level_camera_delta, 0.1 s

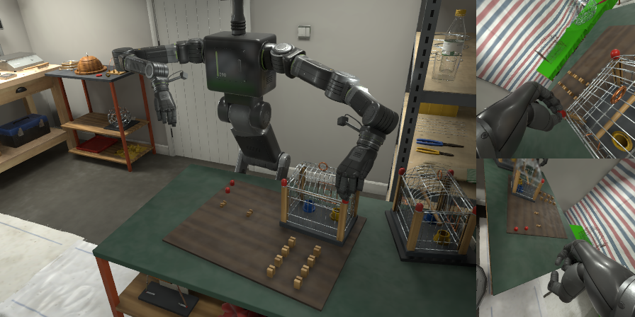R -282 533 1298, 0 100 0, 35 -1 -94, 4, tips 17 33 106, 18 61 108, 6 43 74, -10 40 66, -22 39 59. L 276 564 829, 0 100 -2, 74 2 67, 2, tips 14 -38 124, 23 -54 125, 6 -56 127, -10 -40 64, -21 -39 58. Base. Camera 757, -2 47 88, 100 4 0

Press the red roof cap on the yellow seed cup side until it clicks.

R501500498500500500499t500500500i500499500m500500500l500500500 L501502499501500500498t502495499i500503499m500508497r500499499l500500500 B500500500
